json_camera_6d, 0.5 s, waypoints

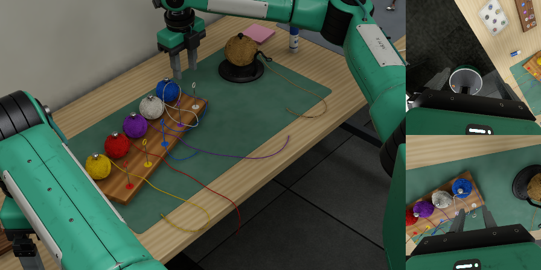R -43 -158 1465, 7 75 66, 70 -50 50, 40. L -211 149 840, 6 75 66, 1 -66 75, 110. Camera 1763, -5 -75 -66
{"right": {"position": [-0.043, -0.158, 1.465], "rotation": [-0.707, -0.431, 0.561, 0.704, -0.502, 0.502], "gripper": 0.040}, "left": {"position": [-0.211, 0.149, 0.840], "rotation": [-0.998, 0.034, 0.046, 0.012, -0.657, 0.754], "gripper": 0.110}}

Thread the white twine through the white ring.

{"right": {"position": [-0.049, -0.116, 1.502], "rotation": [-0.858, -0.295, 0.420, 0.509, -0.589, 0.627], "gripper": 0.030}, "left": {"position": [-0.212, 0.149, 0.840], "rotation": [-0.998, 0.033, 0.045, 0.012, -0.658, 0.753], "gripper": 0.110}}
